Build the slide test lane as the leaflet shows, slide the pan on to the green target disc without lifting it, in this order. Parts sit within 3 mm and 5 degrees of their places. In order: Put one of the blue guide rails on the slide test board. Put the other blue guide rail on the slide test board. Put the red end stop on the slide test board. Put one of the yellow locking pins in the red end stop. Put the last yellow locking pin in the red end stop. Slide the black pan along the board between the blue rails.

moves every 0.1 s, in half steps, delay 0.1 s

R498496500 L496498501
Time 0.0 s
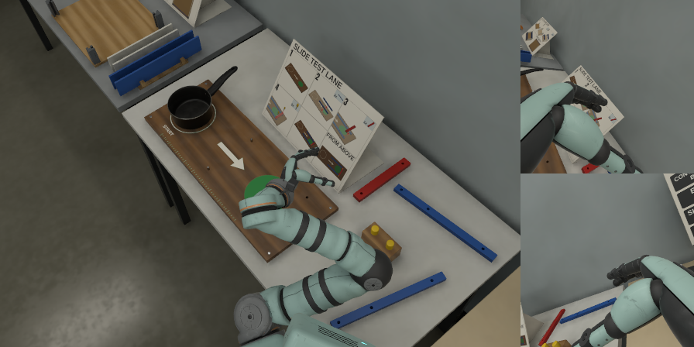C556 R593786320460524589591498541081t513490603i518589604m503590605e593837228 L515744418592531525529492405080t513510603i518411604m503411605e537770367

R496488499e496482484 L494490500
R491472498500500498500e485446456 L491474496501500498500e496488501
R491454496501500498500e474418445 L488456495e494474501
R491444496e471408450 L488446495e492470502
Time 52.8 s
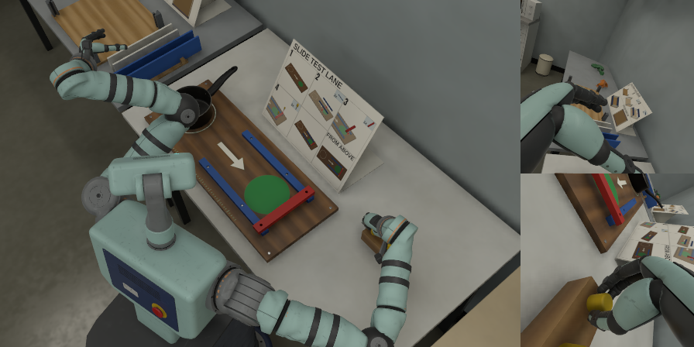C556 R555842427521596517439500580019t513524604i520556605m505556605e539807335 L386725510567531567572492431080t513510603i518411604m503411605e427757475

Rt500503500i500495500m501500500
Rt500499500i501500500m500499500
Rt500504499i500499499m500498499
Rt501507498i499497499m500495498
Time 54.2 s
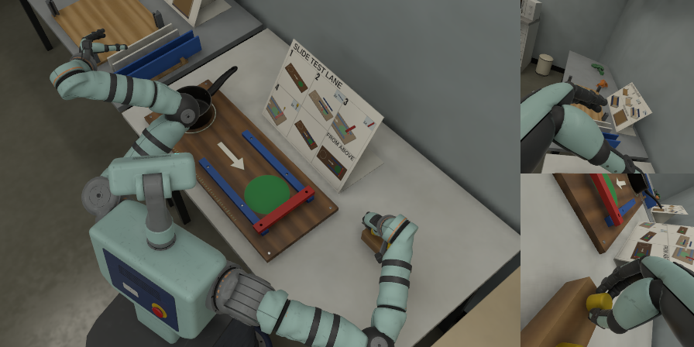C556 R555839427521596517439500580016t513526604i520555605m506554605e540805335 L386725510567531567572492431080t513510603i518411604m503411605e427757475

R496450499
R496452501
R493458504
R487468507
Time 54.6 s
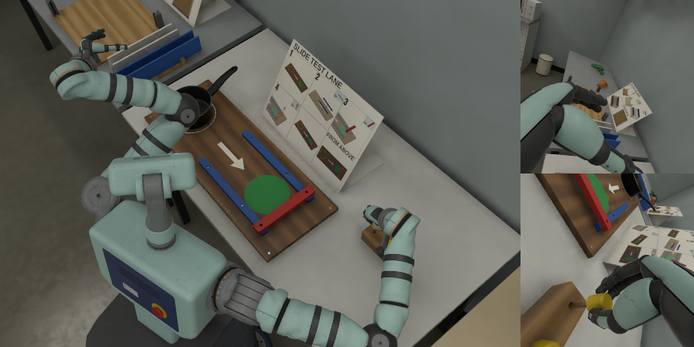C556 R555829428522596517439500580016t513526604i520555605m506554605e541800336 L386725510567531567572492431080t513510603i518411604m503411605e427757475

R471476517
R454484532
R439490544
R427494553
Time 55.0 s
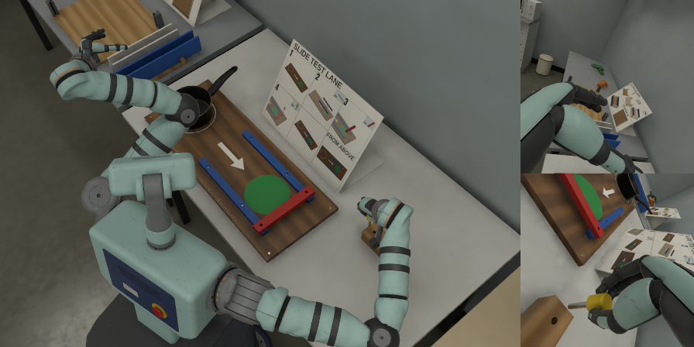C556 R548826433522596517439500580016t513526604i520555605m506554605e542801341 L386725510567531567572492431080t513510603i518411604m503411605e427757475

R420496559t500508498i499495499m499495499
R418496560t500510497m499494498
R420496559
R420498559t501511497i499494498
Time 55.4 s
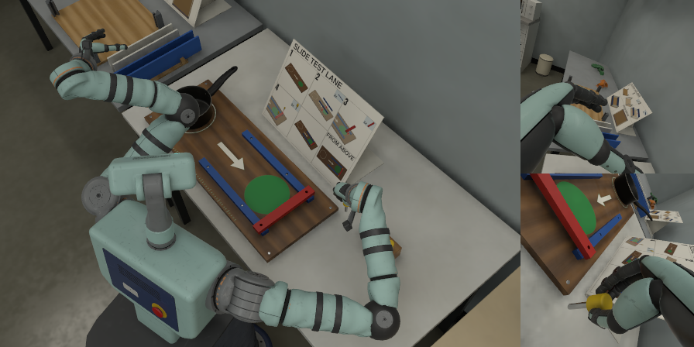C556 R533825445522596516440500580016t513526604i520554605m505554605e544803351 L386725510567531567572492431080t513510603i518411604m503411605e427757475

R418498560
R420498557
R430500550
R446500538
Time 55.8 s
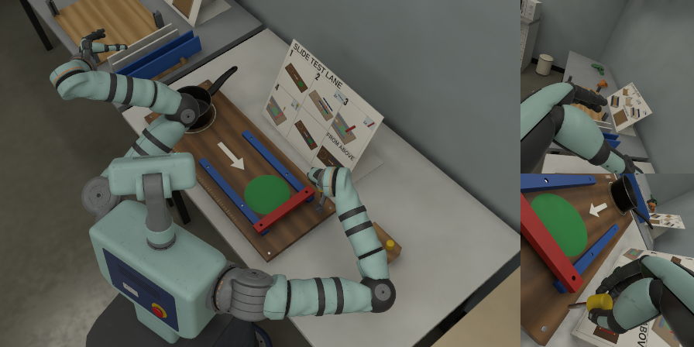C556 R514826459522596516439500580015t513526604i520554605m505553605e544807372 L386725511567531567572492431080t513510603i518411604m503411605e427757475

R465502523
R480502511t501509498i499496499m500495499
R491498504t500507498m500496499
hold
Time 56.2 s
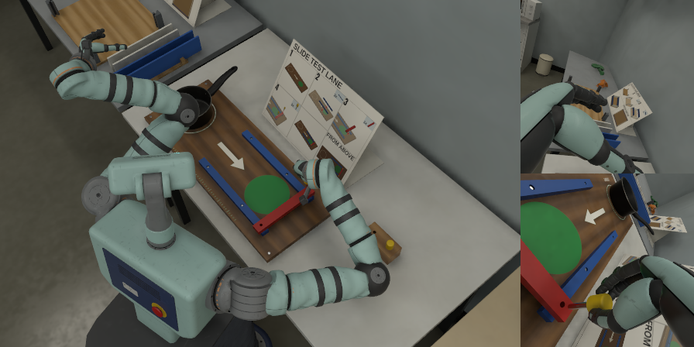C556 R508827464522596517439500580016t513525604i520554605m505553605e543808378 L386725511567531567572492431080t513510603i518411604m503411605e427757475

Ri500496499
hold
R498498499
R498506499498500500500
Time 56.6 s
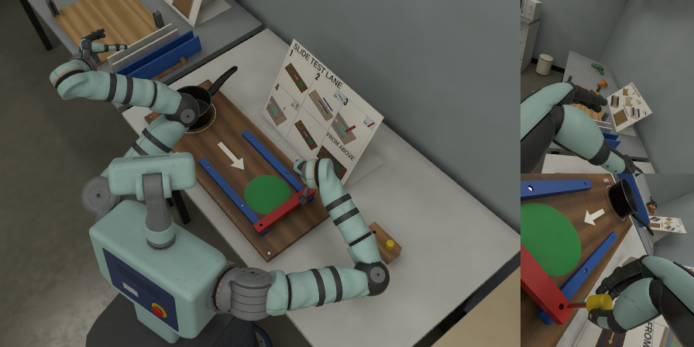C556 R508827464521596517439500580016t513525604i520554605m505553605e543808378 L386725511567531567572492431080t513510603i518411604m503411605e427757475

R498514499496500501500
R498514499
R498510499
R498508499
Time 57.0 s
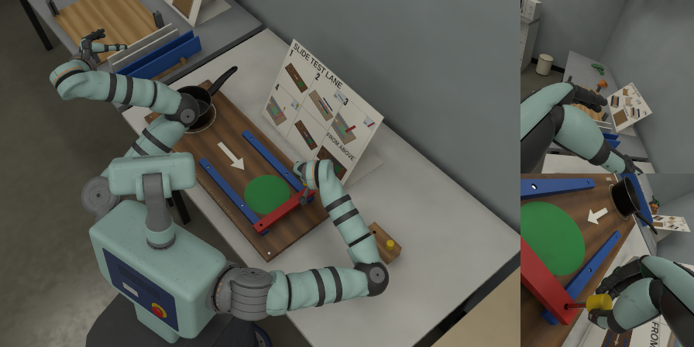C556 R508830464521597515439501580016t513525604i520554605m505553605e542810377 L386725511567531567572492431080t513510603i518411604m503411605e427757475

R498506499
R498502499
hold
hold
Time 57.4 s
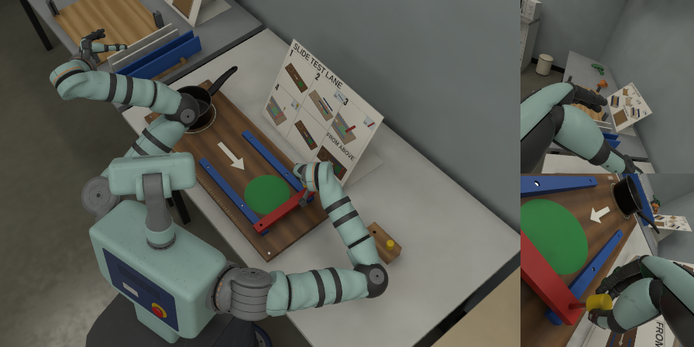C556 R508832464521597515439501580016t513525604i520554605m505553605e542811377 L386725511567531567572492431080t513510603i518411604m503411605e427757475

R500502498
R500508498
R500518498498500500500
R500526498
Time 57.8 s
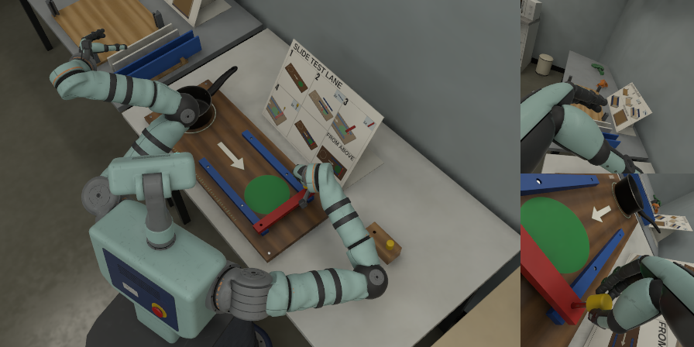C556 R508834464521597515439501580016t513525604i520554605m505553605e542812377 L386725511567531567572492431080t513510603i518411604m503411605e427757475

R500530498
R498530499
R498524499
R498514500
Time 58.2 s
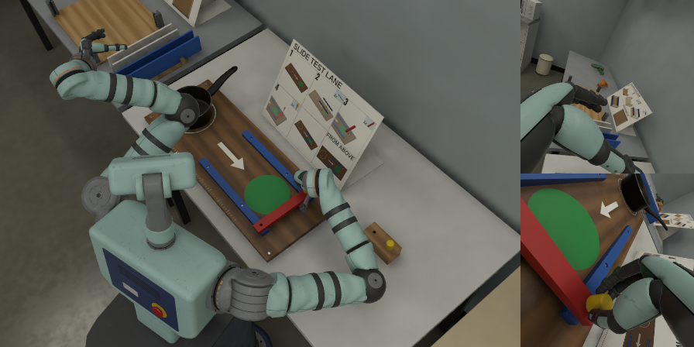C556 R508841464521597514439501580016t513525604i520554605m505553605e541816375 L386725511567531567572492431080t513510603i518411604m503411605e427757475

hold
Rt501508498
Rt501509498i499496499m500496498
hold
Rt501507498i499497499
Rt500502500i500499500m500499500
R500494498t500499500i500501500m500501500
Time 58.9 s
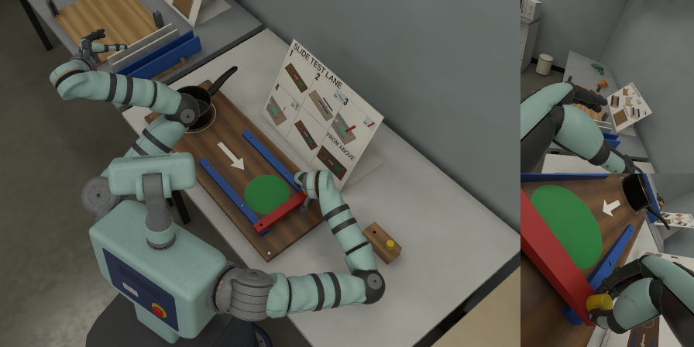C556 R508842464521597514439501580016t513525604i520554605m505554605e541816375 L386725511567531567572492431080t513510603i518411604m503411605e427757475

R500492498t500499500i500501500
R498488499t500498500i500502500m500502500
R500480498t500498500i500503500m500503500
R502470493500498500500i500502500m500502500
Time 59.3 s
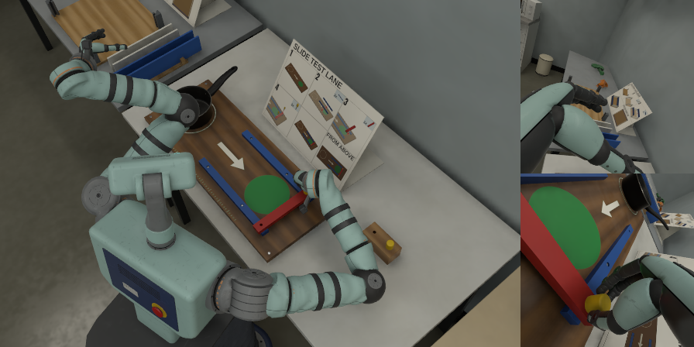C556 R508840464521597514439501580021t513523604i520557605m505556605e541815376 L386725511567531567572492431080t513510603i518411604m503411605e427757475

R518460481502494500500t500493500i500507500m500508500
R539456466502488500500t500498500i500501500m500503500
R562466443500480500500t500495500i500504500m500505500
R582478426500474500500t500496500i500503500
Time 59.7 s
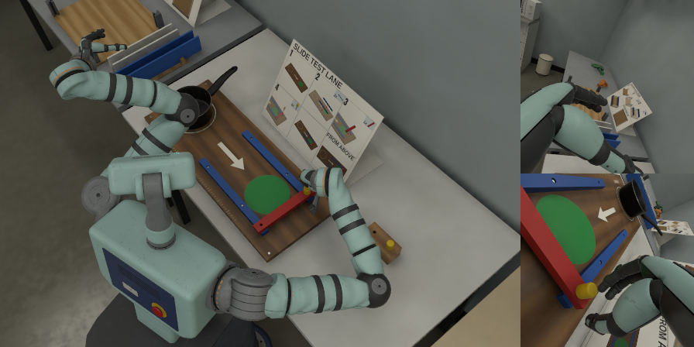C556 R517832457519597517432501573030t513519604i520560605m505561605e544809366 L386725511567531567572492431080t513510603i518411604m503411605e427757475

R596486416500470500500
R602492413500468500500
R602494413500466500500e496470433
R602494413500466500500e496468450
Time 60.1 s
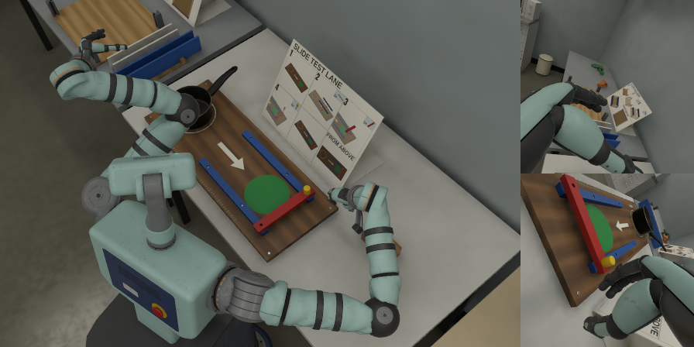C556 R539830438514596522416500555036t513515604i520564605m505563605e544802348 L386725510567531567572492431080t513510603i518411604m503411605e427757475

R600496413500468498500e495466462
R595500417500470498500
R581508428500474498500
R563518445500480498500
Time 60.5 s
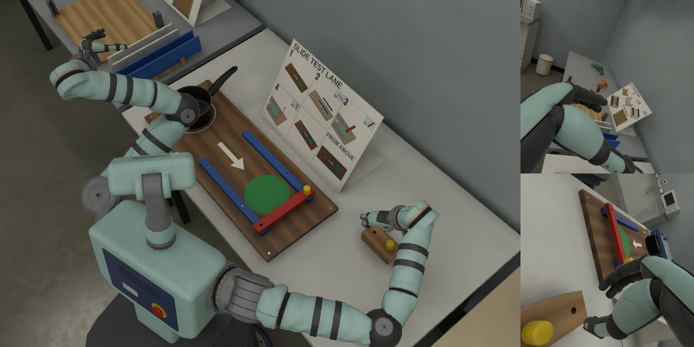C556 R559831421509596527406499534036t513515604i520564605m505563605e543795341 L386725510567531567572492431080t513510603i518411604m503411605e427757475

R537518466498488499500
R516516483498494499500
R504510493
hold
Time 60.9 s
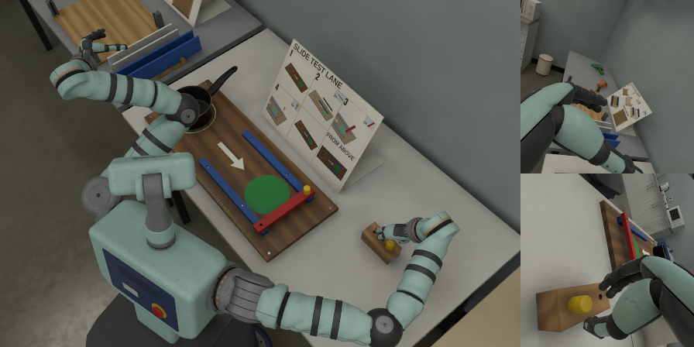C556 R565835416507596527404499529036t513515604i520564605m505563605e543795341 L386725511567531567572492431080t513510603i518411604m503411605e427757475

hold
hold
R498506499t500503500i500497500m500497500
R498514499t500504500i500499500m500498500
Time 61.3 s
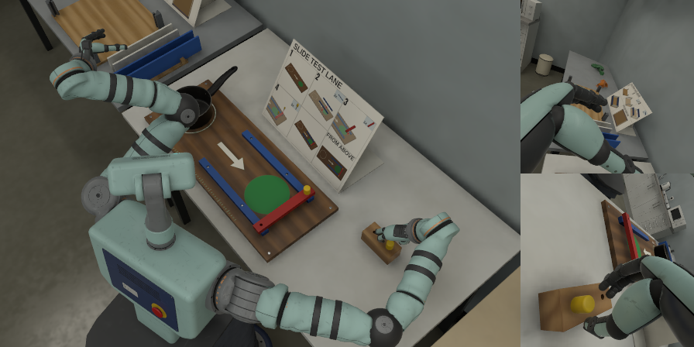C556 R565836416508596526404500529035t513515604i520563605m505563605e543795341 L386725510567531567572492431080t513510603i518411604m503411605e427757475

R498520499t500508499i500497500m500497499
R498522499t500503500i500496500m500497500
R498518499t500502500i500498500m500498500
R498512499i500498500
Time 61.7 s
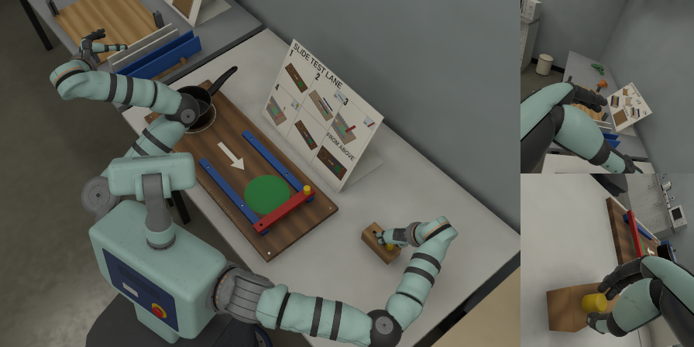C556 R565841416508596526404500529026t513521604i520559605m505559605e543798341 L386725510567531567572492431080t513510603i518411604m503411605e427757475

R496506499t500502500m500499500
Rt500506499i500496499m500497499
Rt500499500i500499500m500499500
Rt500501500i500498500m500498500
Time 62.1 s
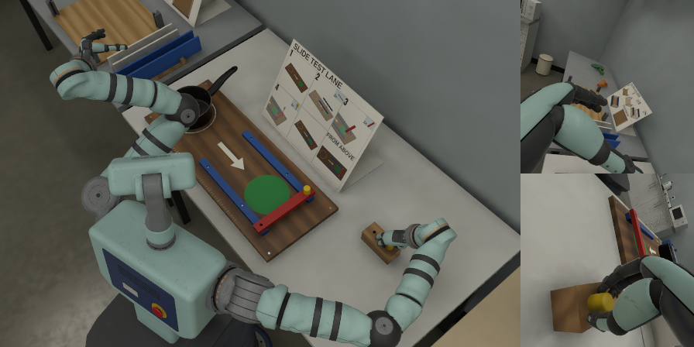C556 R565842416508596526404500529022t513523604i520557605m505558605e543798341 L386725510567531567572492431080t513510603i518411604m503411605e427757475

Rt500502501i500497501m500496501
Ri500496500
Rt500504500i500495500m500495500
Rt500502499i500498499m500499499
Rt500507498i499497499m500497498
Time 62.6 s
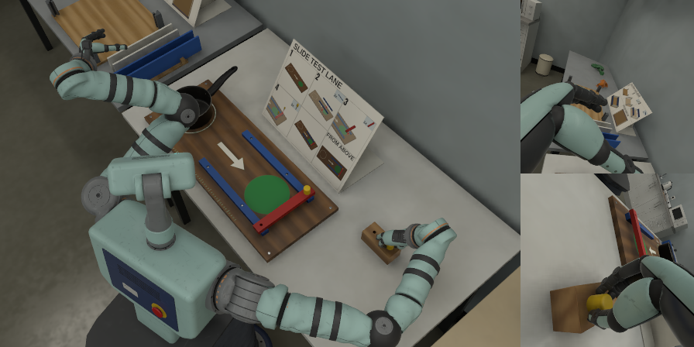C556 R565842416508596526404500529017t513524605i520554606m505554606e543798341 L386725510567531567572492431080t513510603i518411604m503411605e427757475

Rt501511497i499495499m500495498
Rt501512496i499494498m500494498
Ri499493498
Rt501511497m500494498
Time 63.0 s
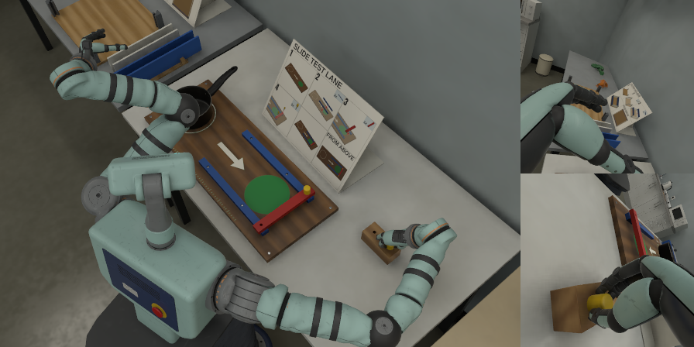C556 R565842416508596526404500529015t513526604i520554605m505554605e543798341 L386725510567531567572492431080t513510603i518411604m503411605e427757475

hold
hold
hold
R498488499
R498476499
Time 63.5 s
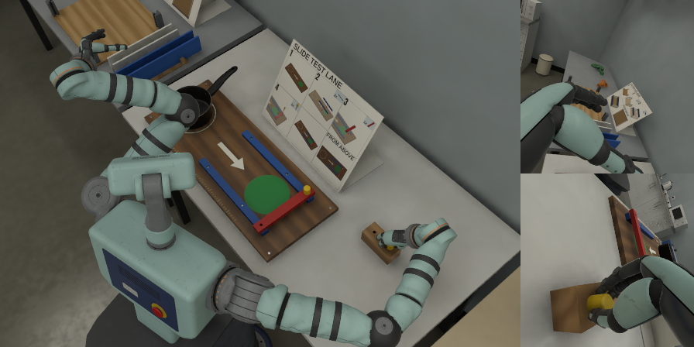C556 R565842416508596526404500529015t513526604i520554605m505554605e543798341 L386725510567531567572492431080t513510603i518411604m503411605e427757475

R498462499
R498452499
R496450501
R496452501
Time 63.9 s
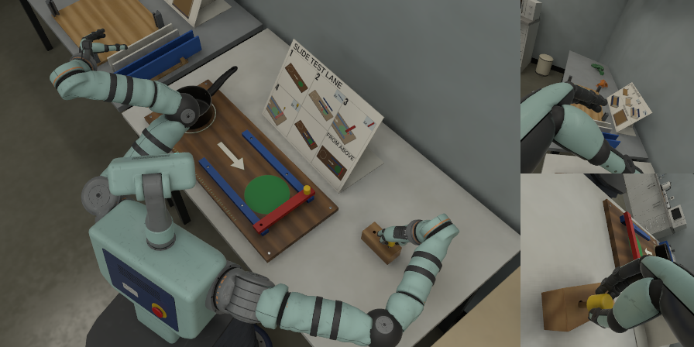C556 R565834416508596526404500529015t513526604i520554605m505554605e543794341 L386725510567531567572492431080t513510603i518411604m503411605e427757475

R486460501500496500500
R470470505500494500500
R447480511500490500500
R425488515500484500500
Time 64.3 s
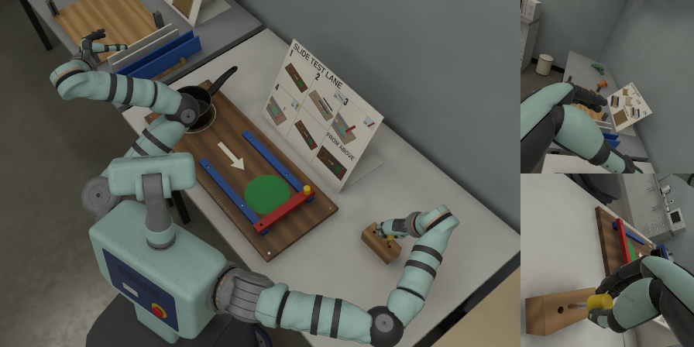C556 R562827417507596526404500527015t513526604i520554605m505554605e543791341 L386725510567531567572492431080t513510603i518411604m503411605e427757475

R408492519500480500500
R396494522500478502500
R390496523500476502500
R390498523500476502500e507532529
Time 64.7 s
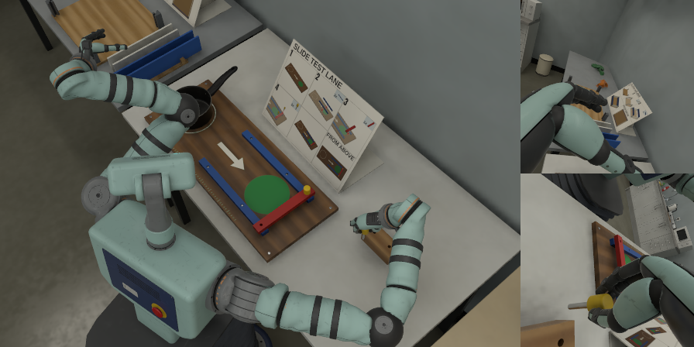C556 R540826422503596527401501511015t513526604i520554605m505554605e543793342 L386725510567531567572492431080t513510603i518411604m503411605e427757475

R393498525500476502500
R393496525500476502500
R391496525500476502500
R388498524500476502500
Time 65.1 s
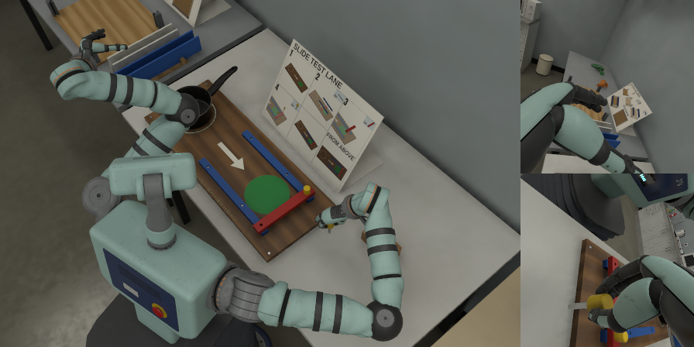C556 R517826427499596527400501492015t513526604i520554605m505554605e545800352 L386725511567531567572492431080t513510603i518411604m503411605e427757475

R390496523502476501500
R391496525502476501500
R391496525500476502500
R395498524500478502500
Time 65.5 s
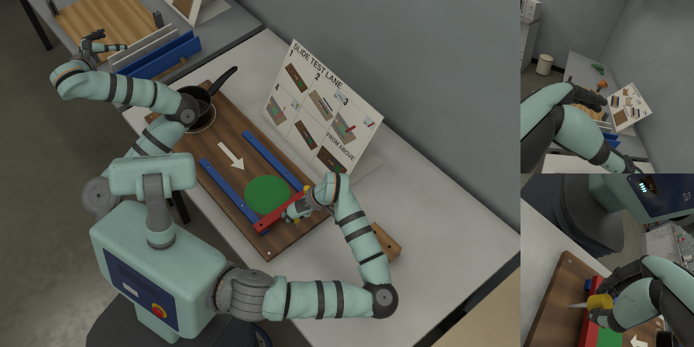C556 R493826433494596526403501474015t513526604i520554605m505554605e544806370 L386725510567531567572492431080t513510603i518411604m503411605e427757475

R408500521500480502500
R425502515500484502500
R451502508500490502500
R474500504
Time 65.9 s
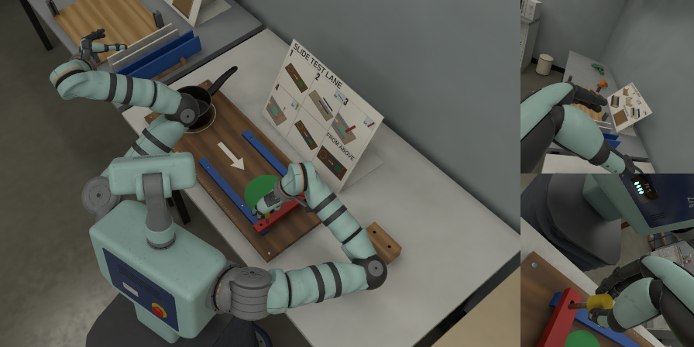C556 R475826437490596525408500462015t513526604i520554605m505554605e541809385 L386725511567531567572492431080t513510603i518411604m503411605e427757475

R490500500502498501500
R496498499
hold
hold
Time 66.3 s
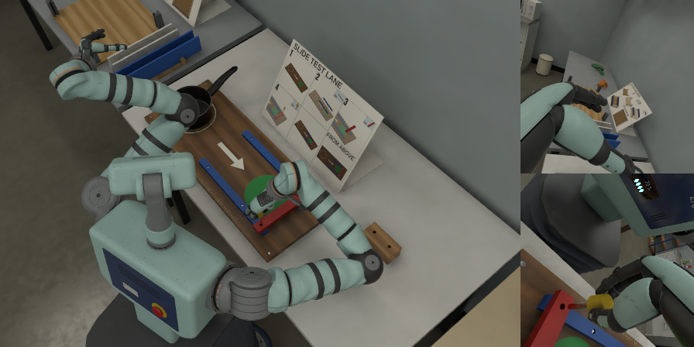C556 R473827437489596525408500460015t513526604i520554605m505554605e540810386 L386725510567531567572492431080t513510603i518411604m503411605e427757475

R500506498498500500500
R500516498496500501500
R500514498
R498510499
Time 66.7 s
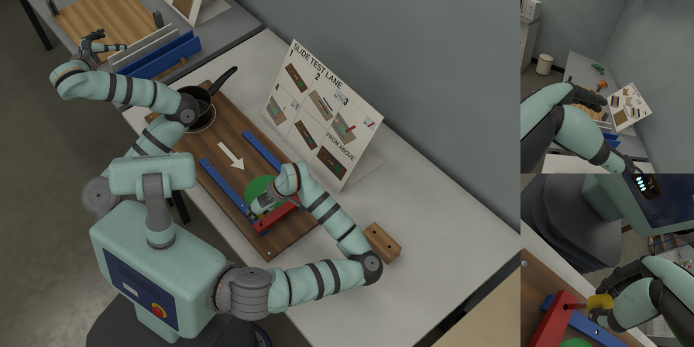C556 R473830437488596524408499460015t513526604i520554605m505554605e540811385 L386725511567531567572492431080t513510603i518411604m503411605e427757475

R498508499
R498506499e496510499
R500502498e496510501
Re498504500
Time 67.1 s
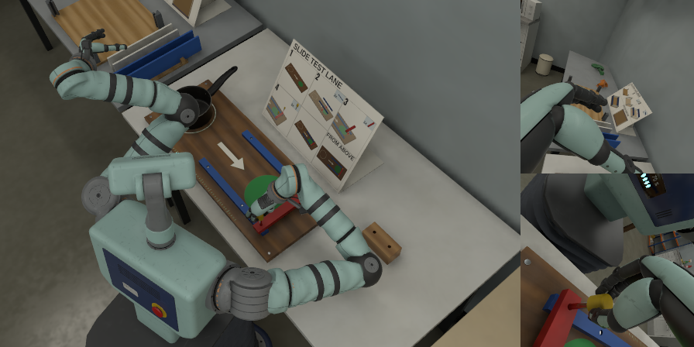C556 R473831437488596524408499460015t513526604i520554605m505554605e539813385 L386725511567531567572492431080t513510603i518411604m503411605e427757475

R498498499
hold
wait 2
R500502498
R500508498
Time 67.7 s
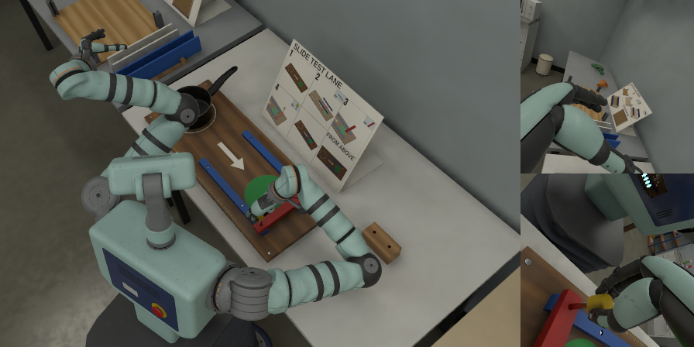C556 R473832437488596524408499460015t513526604i520554605m505554605e539813385 L386725511567531567572492431080t513510603i518411604m503411605e427757475

R500518498
R498528499
R498532499
R500530498
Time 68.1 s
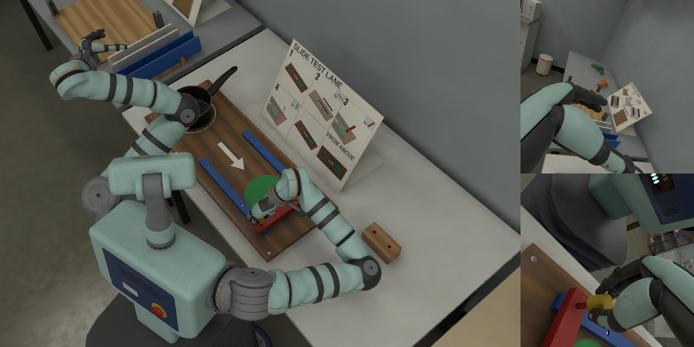C556 R473837437488596524408499460015t513526604i520554605m505554605e539816383 L386725511567531567572492431080t513510603i518411604m503411605e427757475

R500522498
R498512499
R498504499
hold
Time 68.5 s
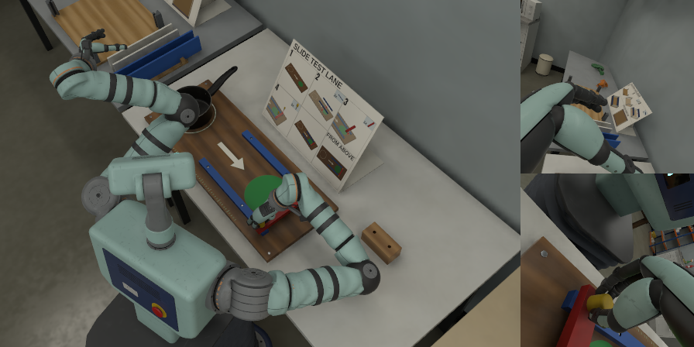C556 R473842437488596524408499460015t513526604i520554605m505554605e539818382 L386725511567531567572492431080t513510603i518411604m503411605e427757475

hold
Rt500506498i500497499m500497499 Lt500495501i500505501m500506500
R500496498t501500500i500500501m500499500 Lt500489501i500511501m500511500
R498492499t500499500i500501500m500501500 Lt500489501i500512501m500512500
R498488499t500499500i500502500m500502500 Lt500488500i500511500m500512500
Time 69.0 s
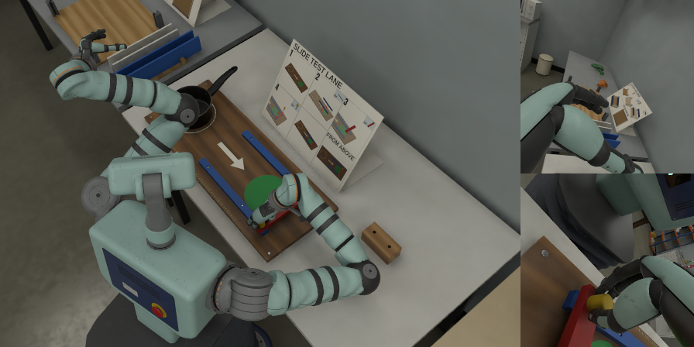C556 R473842437488596524408499460017t513524604i520554606m505554606e539817382 L386725511567531567572492431071t513503605i518420606m503419605e427757475

R500480498t500498500i500502500m500503500 Lt500489500i500511500m500512500
R503468497t500497500i500503500m500503500 Lt500488500i500511500m500512500
R517448494t500492500i500508500m500508500 Lt500488500i500511500m500512500
R534430487t500491500i500508500m500508500 Lt500489500i500512500m500512500
